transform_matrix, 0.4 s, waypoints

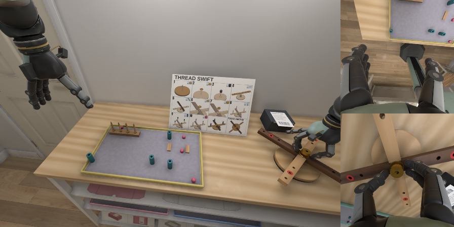R 588 -512 98, 0 1 -100, 82 57 1, 38, tips 0 -29 145, 23 26 146, 0 27 146, -23 99 133. L 470 366 355, 0 0 -100, 0 -100 0, 126, tips 0 76 145, 23 -74 147, 0 -74 147, -23 -74 147. Base. Camera 140 9 615, 77 9 -64, 11 -99 0
right matrix: -0.567 0.824 -0.002 0.588 0.824 0.567 0.014 -0.512 0.013 0.006 -1.000 0.098; gripper: 0.038; thumb: 0.000 -0.029 0.145; index: 0.023 0.026 0.146; middle: 0.000 0.027 0.146; ring: -0.023 0.099 0.133
left matrix: 1.000 0.000 -0.002 0.470 0.000 -1.000 0.001 0.366 -0.002 -0.001 -1.000 0.355; gripper: 0.126; thumb: 0.000 0.076 0.145; index: 0.023 -0.074 0.147; middle: 0.000 -0.074 0.147; ring: -0.023 -0.074 0.147
base: 0.000 0.000 0.000

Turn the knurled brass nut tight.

right matrix: -0.995 0.101 -0.002 0.590 0.101 0.995 0.008 -0.507 0.003 0.008 -1.000 0.098; gripper: 0.036; thumb: 0.000 -0.028 0.145; index: 0.023 0.026 0.147; middle: 0.000 0.027 0.147; ring: -0.023 0.102 0.130
left matrix: 1.000 0.000 -0.003 0.470 0.000 -1.000 -0.001 0.366 -0.003 0.001 -1.000 0.355
